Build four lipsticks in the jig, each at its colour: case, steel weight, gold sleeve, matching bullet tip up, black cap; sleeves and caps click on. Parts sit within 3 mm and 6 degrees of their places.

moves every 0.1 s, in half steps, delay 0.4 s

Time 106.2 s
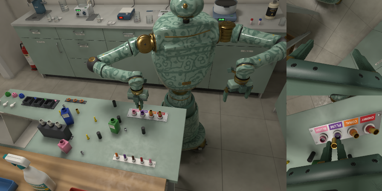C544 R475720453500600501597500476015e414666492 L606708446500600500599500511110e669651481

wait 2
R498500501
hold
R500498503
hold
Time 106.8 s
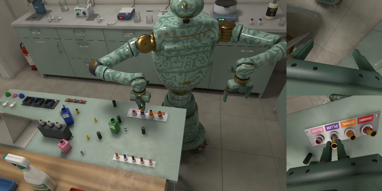C544 R477722452500600501597500476015e415669491 L606708446500600500599500512110e669651481

hold
R499506498
R499514498
R500516500
R500514500
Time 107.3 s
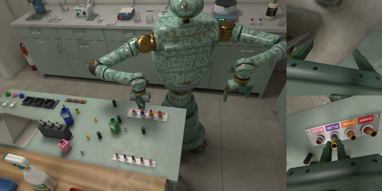C544 R476722453500600501597500476015e415669491 L606708446500600500599500511110e669651481

R501516502
R500518500
hold
hold
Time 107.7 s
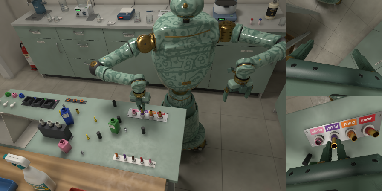C544 R476724452500600501597500476015e415670491 L606708446500600500599500511110e669651481

hold
R501500502500500500510
hold
hold
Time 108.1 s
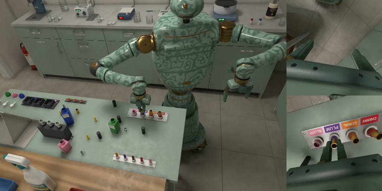C544 R476727452500600501597500476015e415671491 L606708446500600500599500511110e669651481

hold
R498496501
R500488503
R501478502
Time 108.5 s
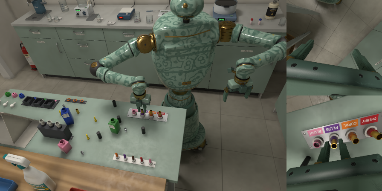C544 R476727452500600501597500476025e416672491 L606708446500600500599500511110e669651481

R501476502
R501480502
hold
R500496500
hold
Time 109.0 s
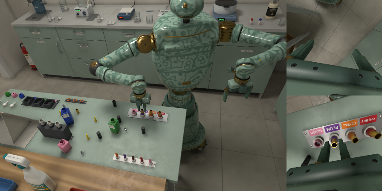C544 R476725453500600501597500476025e415670491 L606708446500600500599500511110e669651481

R498498501500500500483
hold
hold
hold
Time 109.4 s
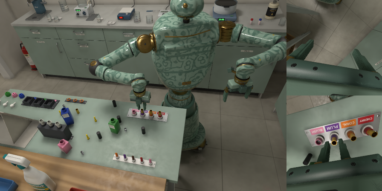C544 R477723453500600501597500476025e415669491 L606708446500600500599500511110e669651481

R500502500
R501508502
R501514502
R501516502
R500520500500500500500
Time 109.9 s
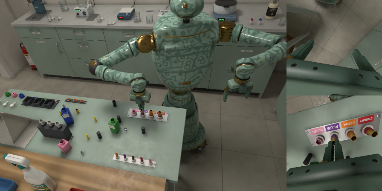C544 R476723453500600501597500476005e415669491 L606708446500600500599500511110e669651481

R500524500
R498526501
hold
hold
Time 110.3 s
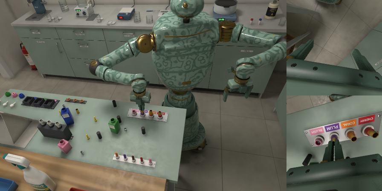C544 R477724453500600500597500476005e415670491 L606708446500600500599500511110e669651481

R498504501
R491484502
R459466506
R424456515
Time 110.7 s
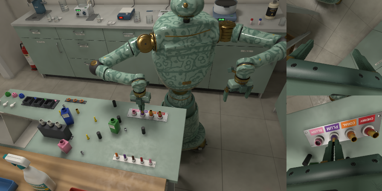C544 R477724453500600499597500476005e415670491 L606708446500600500599500512110e669651481

R400466520
R390478517500500500525
R386488515500502500500
R385494517500504500500
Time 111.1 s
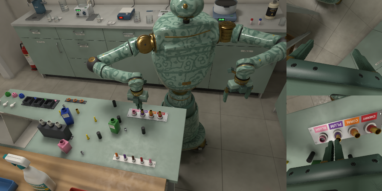C544 R471720453500600500597500476005e413664493 L606708446500600500599500511110e669651481

R384500519500504500500e516444555
R384502519500504500500e512468549
R384506519500504500500
R386506518500506500500
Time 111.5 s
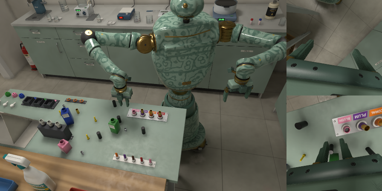C544 R448716456500600500597500475030e412630508 L606708446500600500599500512110e669651482

R386508518500506500500
R386508518501506502500
R386510518501504502500
R386512518501504502500e491528504
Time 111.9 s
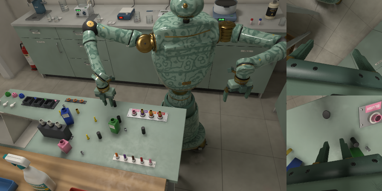C544 R424717460501600500596499471030e414621518 L606708446500600500599500511110e669651481

R388514517501504502500
R390518517500504500500
R398522517498504501500
R411524515500504503500
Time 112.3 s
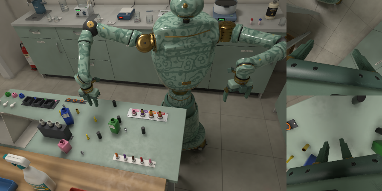C544 R400719463501600500595499468030e414622521 L606708446500600500599500511110e669651481

R437524510
R464524505
R486516501
hold
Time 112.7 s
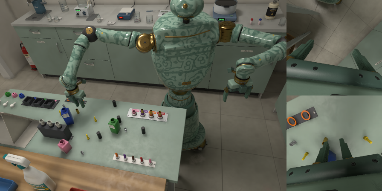C544 R378723466501600500593499464030e412630520 L606708446500600500599500511110e669651481

hold
hold
hold
hold
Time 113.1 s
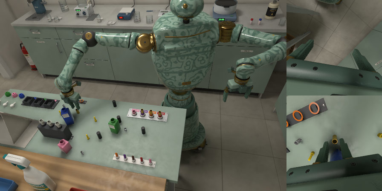C544 R371727467500600500593500464030e410636516 L606708446500600500599500512110e669651481

hold
R502500499
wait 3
R500520500
R500536500
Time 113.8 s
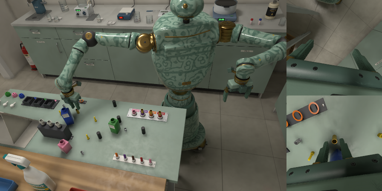C544 R371727467500600500593500464030e410635516 L606708446500600500599500511110e669651481

R500534500
R498518501500502500477
hold
R501502502
hold
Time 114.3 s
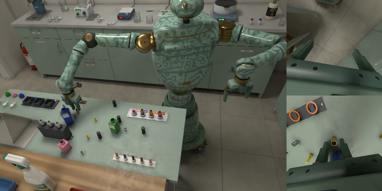C544 R371730467500600500593500464030e410638515 L606708446500600500599500511110e669651481

hold
R504482499
R514460499500498500500
R540442497
R571436491500498500500
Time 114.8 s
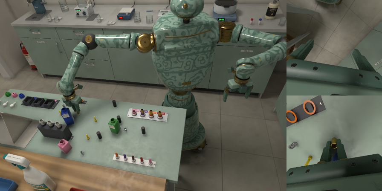C544 R371733467500600500593500463015e410639514 L606708446500600500599500511110e669651481

R593444487500496500500
R606458485500496497500
R614472485500496497500e513466518
R615480483500496497500
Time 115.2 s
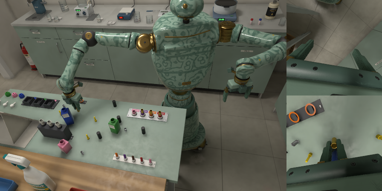C544 R375726466500600500593500464015e411634517 L606708446500600500599500511110e669651481

R616486485499494498500
R618488484499494498500
R618492484500494500500
R618494484502494499500e496502478
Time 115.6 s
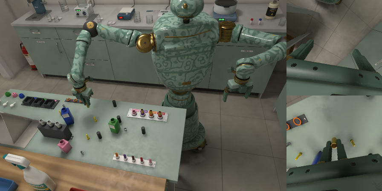C544 R396717464500600500594501466015e414623522 L606708446500600500599500512110e669651481

R618498484
R617500482499496498500
R618506484499496498500
R615510483499494498500
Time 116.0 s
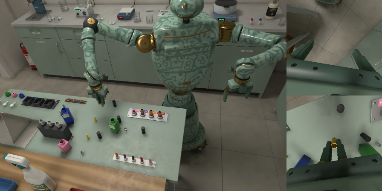C544 R416715461499600500595500470015e416619521 L606708446500600500599500512110e669651481

R605518486
R589526488499498498500e480610447
R558532491
R532530496
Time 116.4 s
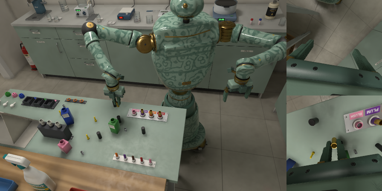C544 R444715458499600500596501473015e414623512 L606708446500600500599500512110e669651481

R512520499
R504506499500498500500
hold
hold
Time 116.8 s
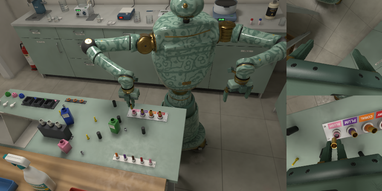C544 R462720456500600500597500475015e410642502 L606708446500600500599500511110e669651481

R500506503
R500512503
R500516503
R498514501
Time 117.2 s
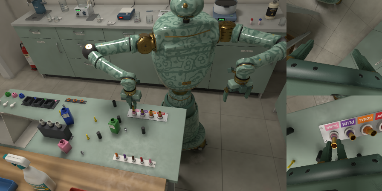C544 R464722455500600500597500476015e410647500 L606708446500600500599500511110e669651481

R500516500
R500518500
hold
hold
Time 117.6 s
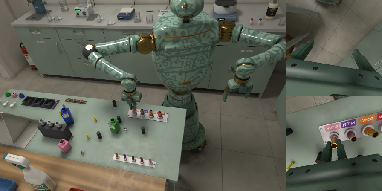C544 R463724456500600500597500476015e410648500 L606708446500600500599500512110e669651481

R501500502
hold
R501500502500500500510
hold
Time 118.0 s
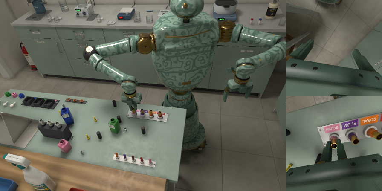C544 R463728456500600500597500476015e410650500 L606708446500600500599500512110e669651481

hold
hold
R500496500
R500488500
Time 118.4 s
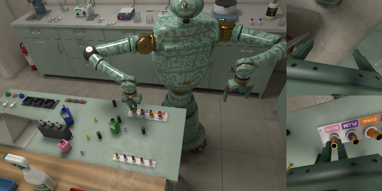C544 R463728456500600500597500476025e410651500 L606708446500600500599500512110e669651481

R500478500
R501476502
R500480503
R500488500
hold
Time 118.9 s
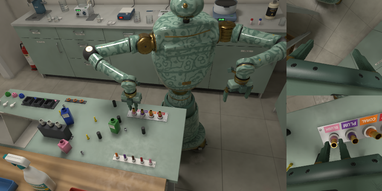C544 R464726456500600500597500476025e410650500 L606708446500600500599500511110e669651481

hold
R500500503500500500483
hold
hold
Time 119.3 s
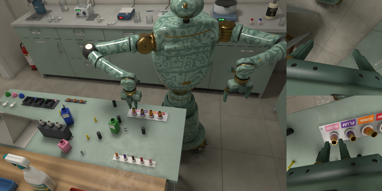C544 R464723456500600500597500476025e410647500 L606708446500600500599500511110e669651481

hold
R500500500
R500504500
R500510500
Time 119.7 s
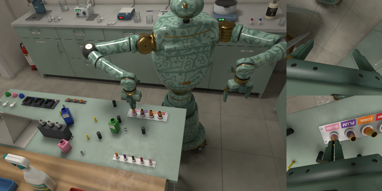C544 R464723456500600500597500476005e410647500 L606708446500600500599500511110e669651481

R500514500
R500516500
R500522500
R498524501
R498526501
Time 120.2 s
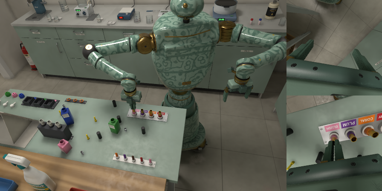C544 R464724456500600500597500476005e410648500 L606708446500600500599500511110e669651481

hold
hold
R498508501
R498492494502500499521
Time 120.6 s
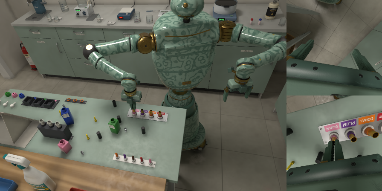C544 R464724456500600499597500476005e410648500 L606708446500600500599500511110e669651481

R488482461
R479476428
R473480408
R473486400
R471490399
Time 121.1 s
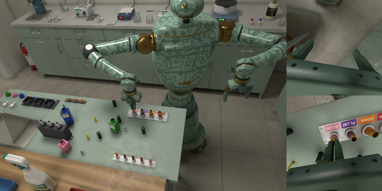C544 R463724456500600500597500476005e410648500 L606708446500600500599500512110e669651481

R470492397
R469492398
R470492397
R470494397
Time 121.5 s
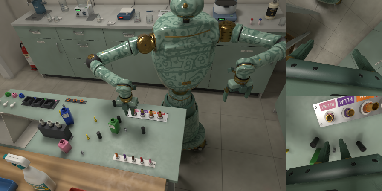C544 R459720438501600501597499476026e413664494 L606708446500600500599500511110e669651481

R470496397
R467498397
R469502398497502502500e569514423
R471508409
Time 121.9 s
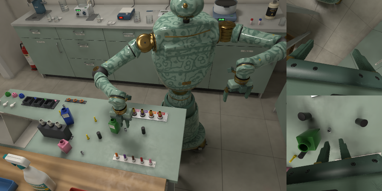C544 R453718417501600501597499476026e421675481 L606708446500600500599500511110e669651481

R478514424
R482518449
R488518471
R493512488498500501500
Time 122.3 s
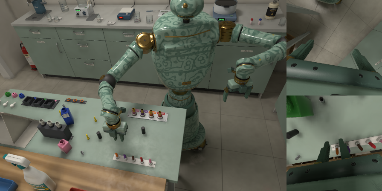C544 R447718395501600501597499476026e434679465 L606708446500600500599500511110e669651481

hold
hold
hold
R500518500
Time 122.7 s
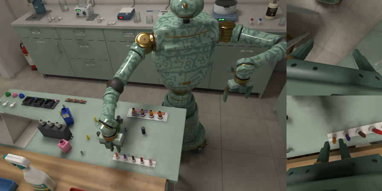C544 R444722384501600501597499476026e444678456 L606708446500600500599500511110e669651481

R500534500
R500530500
R498514501498500501483
hold
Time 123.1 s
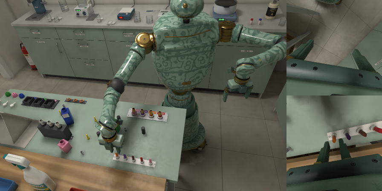C544 R444723383501600500597500476026e445678455 L606708446500600500599500511110e669651481

R498502501
hold
hold
hold
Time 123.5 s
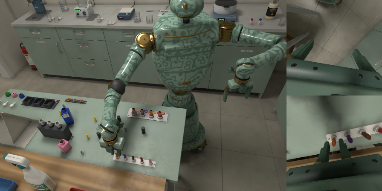C544 R444728383500600500597500476022e446680455 L606708446500600500599500512110e669651481

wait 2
R501480502
R506460508
R524446532
R544446562
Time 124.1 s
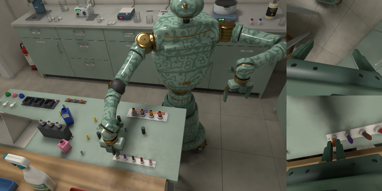C544 R444728383500600500597500476010e446680456 L606708446500600500599500512110e669651481

R557454582
R563464590
R567470592
R568474594
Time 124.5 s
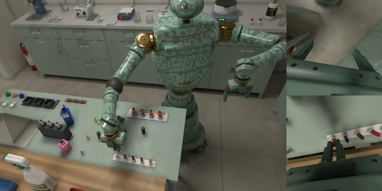C544 R447720387500600499597500476010e443679457 L606708446500600500599500511110e669651481

R569478595
R568480597
R569480595e477480522
R569482595e483486518
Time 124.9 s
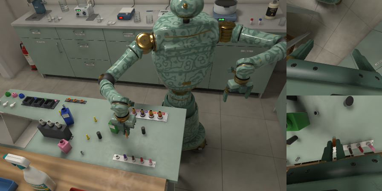C544 R459713406499600499597501476010e430678468 L606708446500600500599500512110e669651481

R569488595
R568492594
R563504587
R554516575
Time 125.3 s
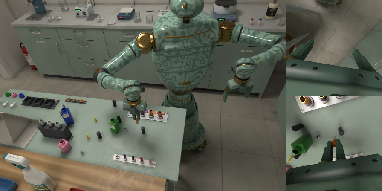C544 R473709425499600499597500476010e424672475 L606708446500600500599500511110e669651481

R536526551
R522528529
R508518511
R502506503
